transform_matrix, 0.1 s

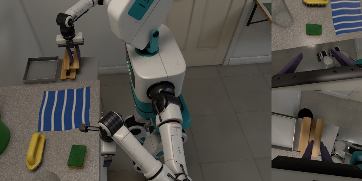R 401 -278 70, -1 0 -100, -100 5 1, 29. L 307 302 115, 15 -19 -97, -12 -98 18, 128. Base. Camera 267 755 1021, -12 -61 -78, -98 20 -1
right matrix: -0.055 -0.998 -0.012 0.401 -0.998 0.055 0.003 -0.278 -0.003 0.012 -1.000 0.070; gripper: 0.029
left matrix: 0.982 -0.117 0.145 0.307 -0.088 -0.977 -0.192 0.302 0.164 0.176 -0.971 0.115; gripper: 0.128
base: 0.000 0.000 0.000

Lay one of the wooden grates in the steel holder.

right matrix: -0.066 -0.998 -0.001 0.455 -0.998 0.066 0.000 -0.285 0.001 0.001 -1.000 0.069; gripper: 0.019
left matrix: 0.983 -0.117 0.145 0.307 -0.088 -0.977 -0.193 0.302 0.164 0.177 -0.970 0.115
